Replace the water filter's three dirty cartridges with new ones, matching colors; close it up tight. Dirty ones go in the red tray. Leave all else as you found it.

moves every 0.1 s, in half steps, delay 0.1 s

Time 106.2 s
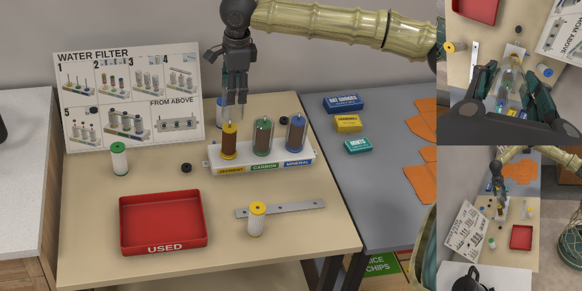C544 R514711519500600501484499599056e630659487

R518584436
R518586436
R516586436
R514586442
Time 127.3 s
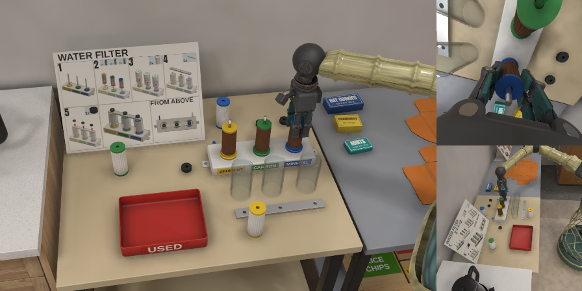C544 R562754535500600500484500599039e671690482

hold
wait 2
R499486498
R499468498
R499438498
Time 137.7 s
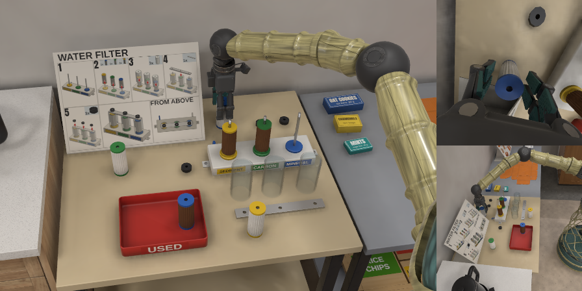C544 R508765568500600500516500401043e594671491

hold
hold
hold
R499484498
R499466498
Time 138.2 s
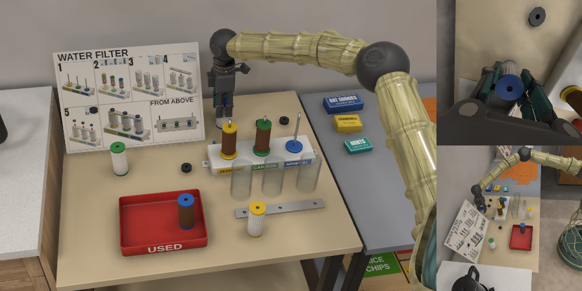C544 R508765568500600500516500401038e594671491

R499436498
R499410498
R499396498
R499398498
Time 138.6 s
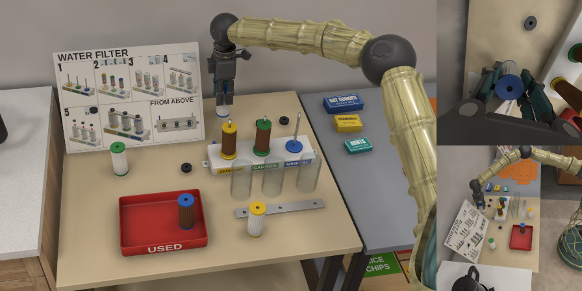C544 R508749568500600500516500401038e595666489

R499412498500494500500
R499428498500482500500
R507430495499454498500
R519430489499424498500
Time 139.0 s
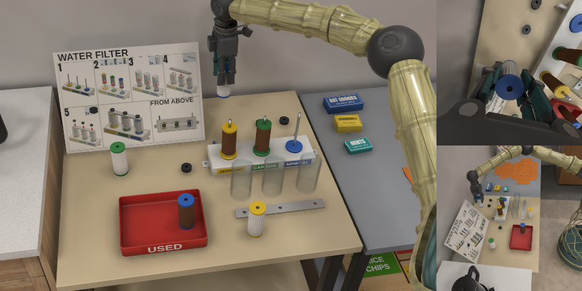C544 R508731568500600500527500404038e597659487

R537436480500408500500
R553446471500404500500
R569462462498402501500
R579474455498402501500
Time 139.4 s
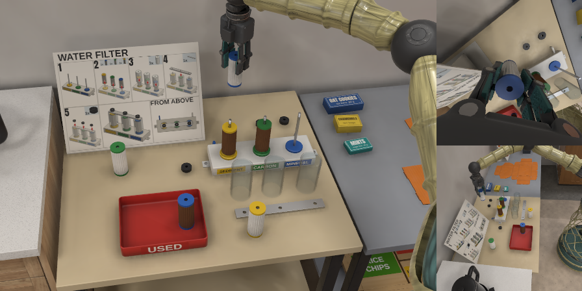C544 R518718563500600501582501443038e608655486

R586480452498402501500
R588480451497402499500
R588482451497402499500
R588482451497402499500
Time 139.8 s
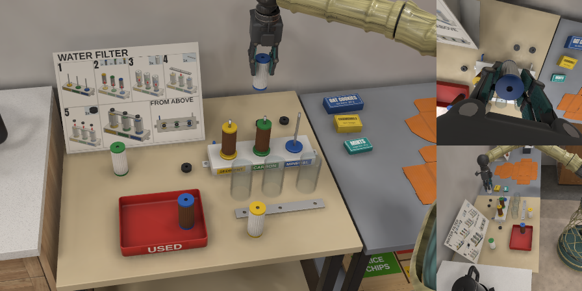C544 R536714553499600501599501515038e634656485

R590482451497402499500
R588484451497402499500
R584488453499402498500
R577494456499404498500
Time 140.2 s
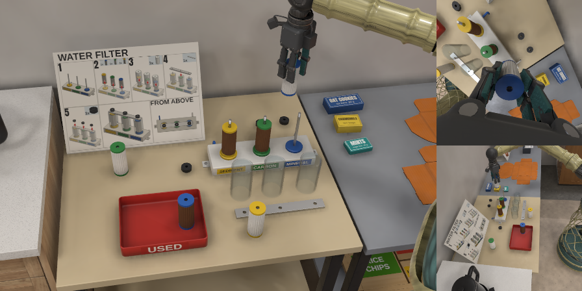C544 R556710543499600501563500578038e657666482

R561512465497406499500
R542532476497412499500
R522542486499432498500
R508536494499454498500
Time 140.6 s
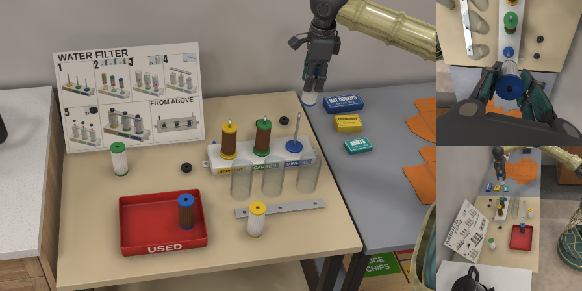C544 R569716537499600500495500600038e673680479

R502520495499476498500
hold
hold
R497496497500500500500
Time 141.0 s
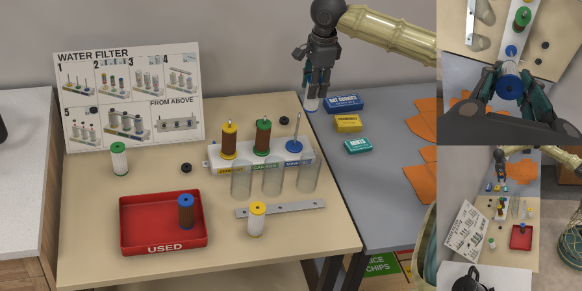C544 R569718536500600500484500599038e673681479

hold
hold
R498498496
hold
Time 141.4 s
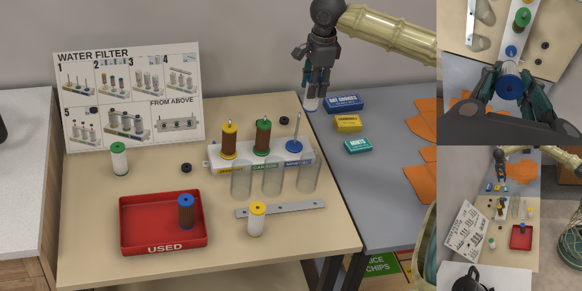C544 R569718536500600500484500599038e673680479

hold
hold
hold
hold
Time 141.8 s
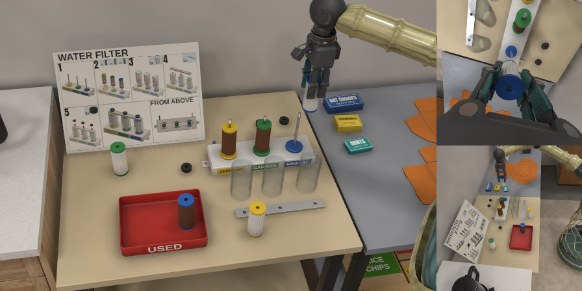C544 R569718536500600500484500599038e673681479

R503500501
hold
R499498498
hold
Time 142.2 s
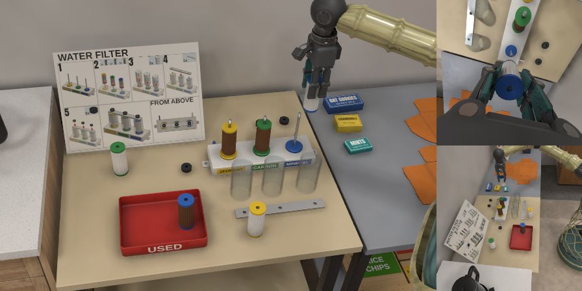C544 R569719537500600500484500599038e673681479

hold
hold
R480498493
R463500490
R463506490
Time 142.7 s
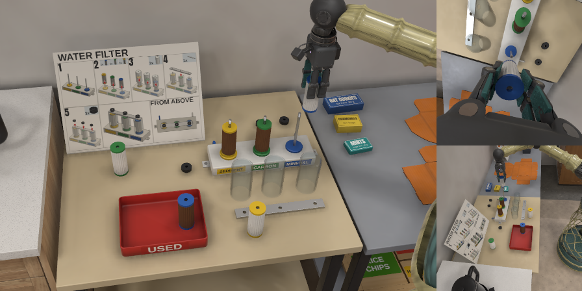C544 R568719536500600500484500599038e672680479

R475510491
R489506494
hold
hold
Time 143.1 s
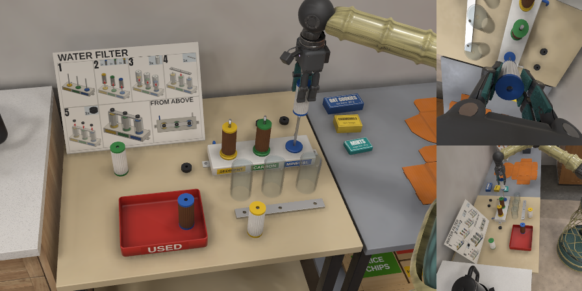C544 R562720535500600500484500599038e669677480

hold
R500500500
R498500496
R498502494
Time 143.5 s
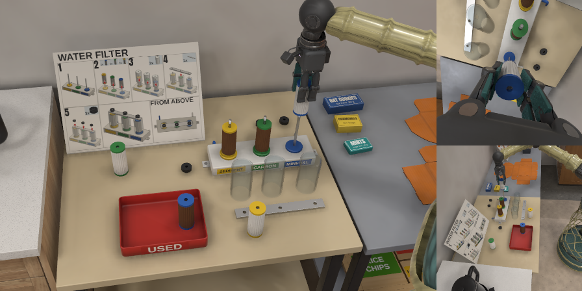C544 R562721535500600500484500599038e669677480

R498504496
R497506497
R499508498
R499508498
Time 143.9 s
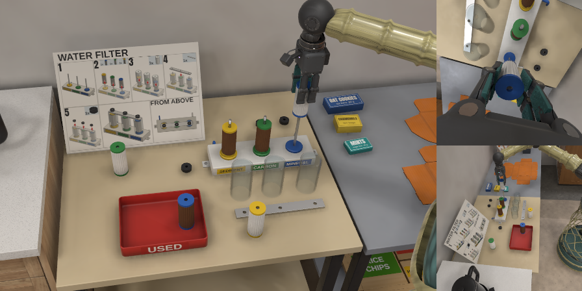C544 R562722535500600500484500599038e669677480

R500508500
R500508500
R499508498
R499506498
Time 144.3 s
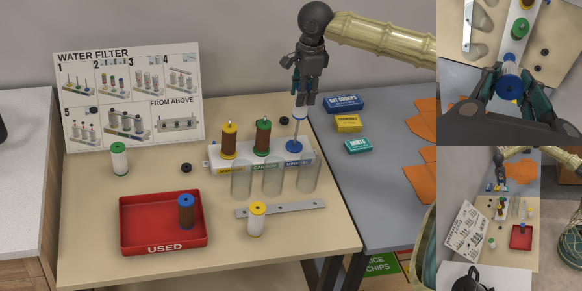C544 R562724535500600500484500599038e669678480

R499506498
R498506496
R498504496
hold
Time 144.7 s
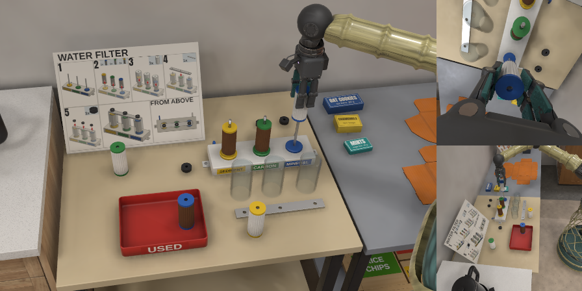C544 R562726535500600500484500599038e669679481

hold
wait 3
R498496496
hold
hold
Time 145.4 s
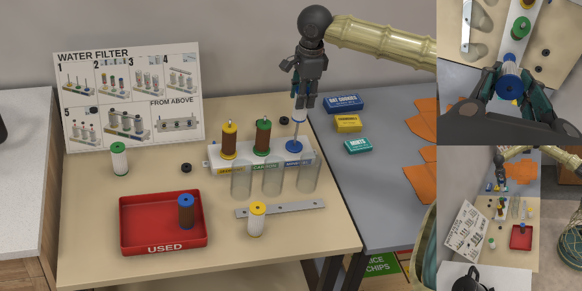C544 R562726535500600500484500599038e669679481

hold
R498526496
R498554496
R501574497
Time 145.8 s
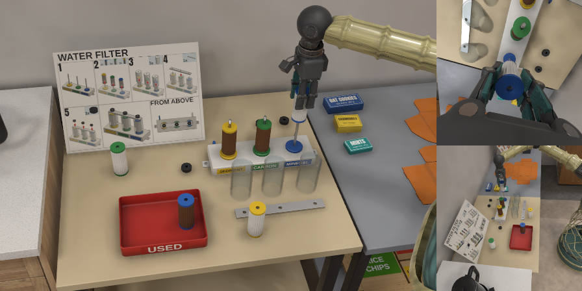C544 R562730535500600500484500599038e670680481

R500582496e506532504
R500580496
R500570496
R500548496
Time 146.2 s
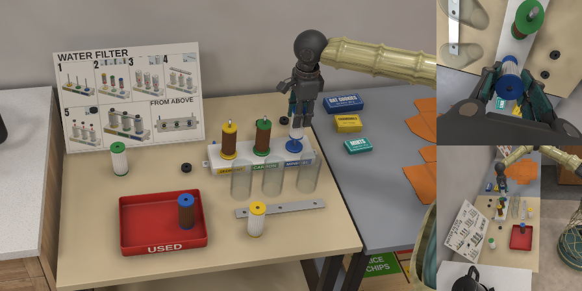C544 R562748535500600500484500599038e670686482

R499528494
R498510494
R498502494
hold
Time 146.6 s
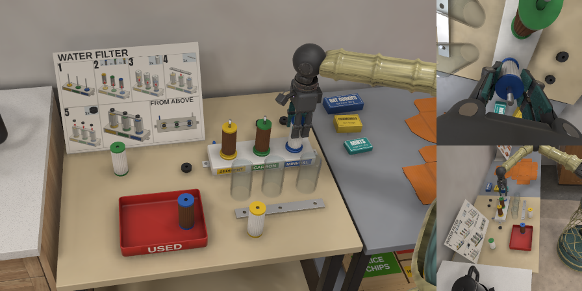C544 R562754535500600500484499599038e670686482

hold
R498498496500500500500
hold
hold
hold
R499498498
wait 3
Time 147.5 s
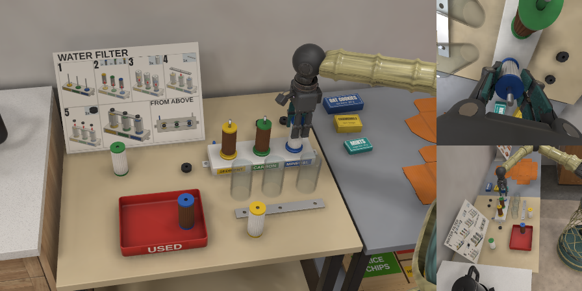C544 R562754535500600501484499599038e670686482

R499500498500500500528
hold
hold
hold
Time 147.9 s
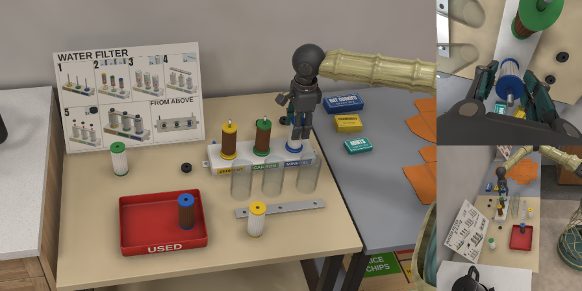C544 R562754534500600501484499599063e670686482

hold
hold
hold
hold
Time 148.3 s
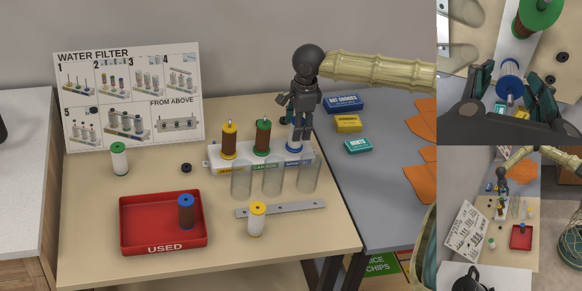C544 R562754535500600500484500599066e670687482

hold
R499496498498500501500
hold
hold
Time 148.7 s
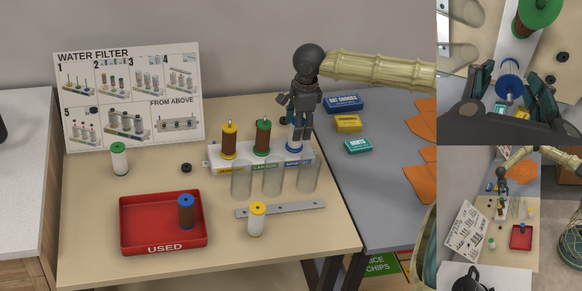C544 R562754535500600500484500599066e670687482

hold
R499496498
R499474498
R498446496
R498422496
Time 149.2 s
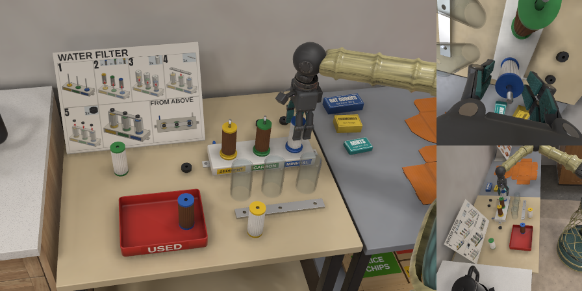C544 R562752535500600499484501599066e671686482

R497408497
R482406494
R464414492
R444442491501500497500
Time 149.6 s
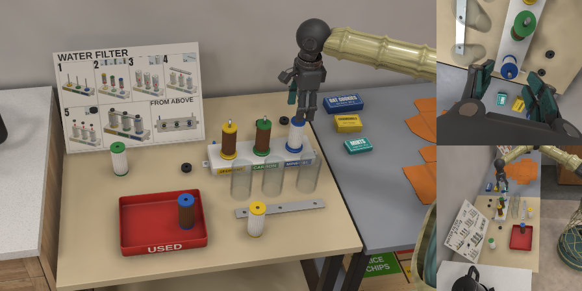C544 R560731534499600500484500599066e667678481

R432472488
R429494487
R436510488
R446536491
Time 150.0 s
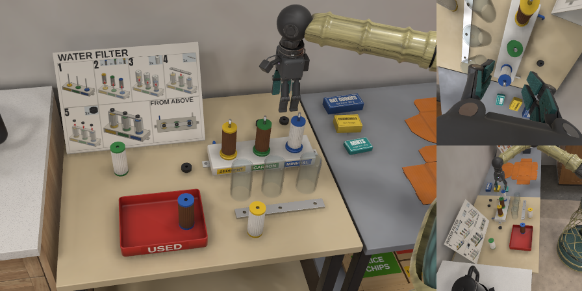C544 R547725532501600500484500599066e657670483

R454560494
R470566496
R489560496
R501566497
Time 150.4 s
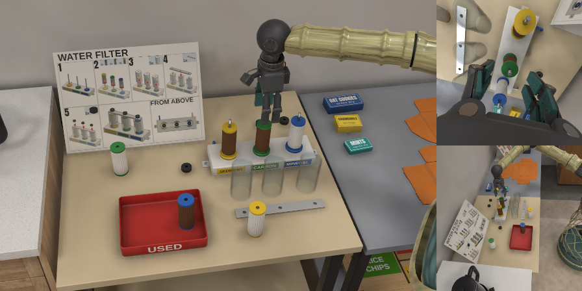C544 R537736531501600500484501599066e649669486

R502574499
R499564498
R499542498
R501518497
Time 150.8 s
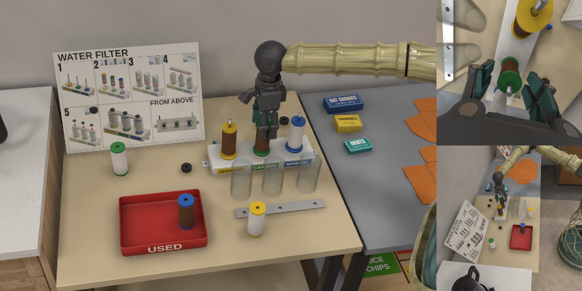C544 R537751531501600500484500599066e648672487

R501504497
hold
R500500500500500500462
hold
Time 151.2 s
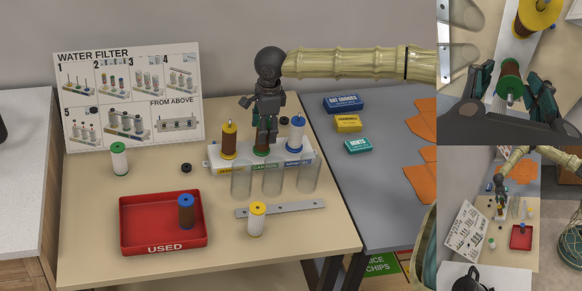C544 R537754530500600500484500599066e648673488

R499498498
hold
hold
hold
hold
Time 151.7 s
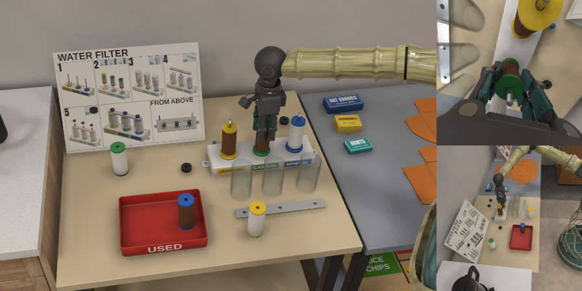C544 R537754531500600500484500599039e648673488

hold
hold
R499496498
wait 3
R499484498
R499464498
R499434498
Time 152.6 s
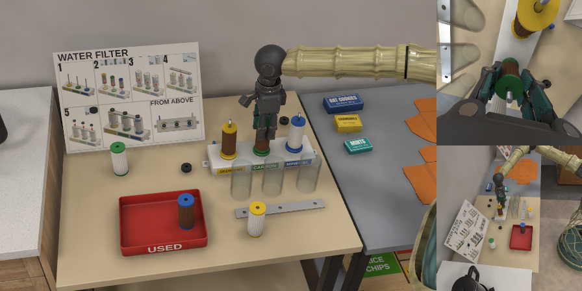C544 R537750531500600500484500599039e648672487

R499408498e506482493
R497392497
R498392496
R496390495
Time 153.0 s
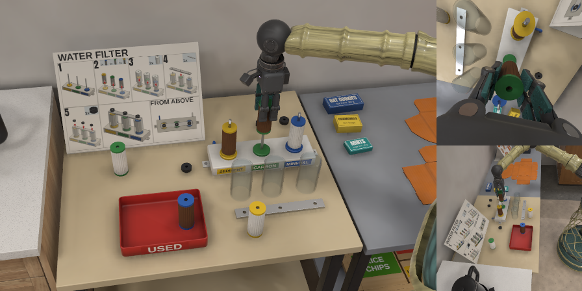C544 R537732530500600500484500599039e649669486

R489394490
R466418467
R442448446
R428486433
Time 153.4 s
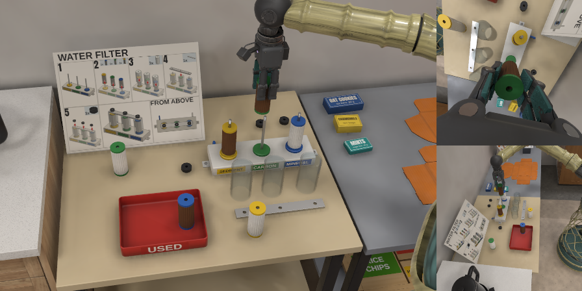C544 R532712526500600500484500599039e646661484

R425512428
R425524428
R425526428
R422526425
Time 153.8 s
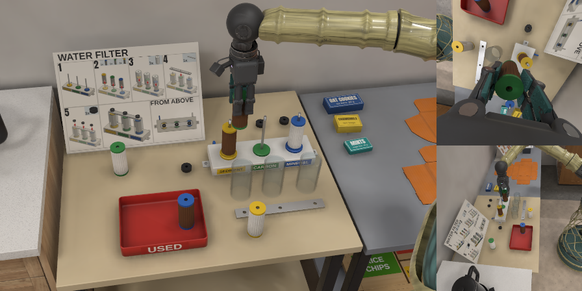C544 R514715508501600500484500599039e631653484

R422526425
R423526427
R425526428
R425524426e429490496
